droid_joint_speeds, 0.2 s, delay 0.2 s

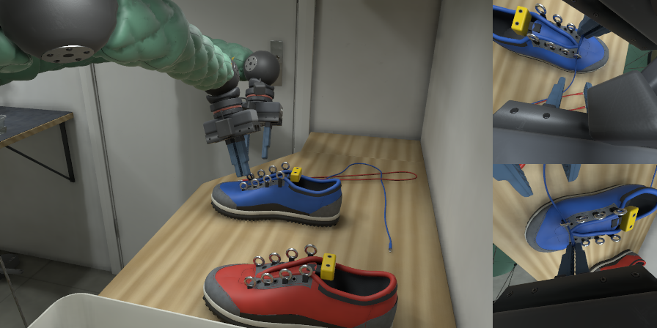R joints 106 -2 -110 91 89 -88 11, 721 221 102, 28 -31 -91, 94 -12 33, 4. L joints 92 66 -96 107 -66 67 -63, 733 328 101, -2 -51 -86, -99 11 -5, 36. Torso joints 553. Base. Camera 863 -609 467, -15 91 -38, 99 15 -1

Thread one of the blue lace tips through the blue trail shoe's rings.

[-0.23, 0.40, 0.32, 0.17, 0.15, 0.59, -0.39, 1.00, 0.17, 0.03, -0.04, 0.35, -0.62, -0.06, 0.46, 0.89, 0.003, 0.000, 0.000, 0.00]
